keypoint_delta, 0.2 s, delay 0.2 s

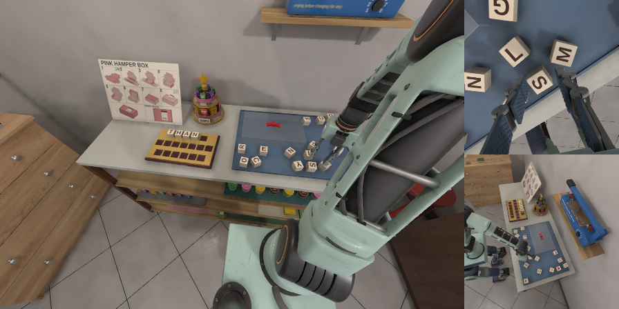R 364 526 370, 0 100 0, 87 0 -50, 43. Base. Camera 1431, 0 81 59, 100 0 0

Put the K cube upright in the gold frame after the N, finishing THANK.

R608500466495499487507499515 B500500500
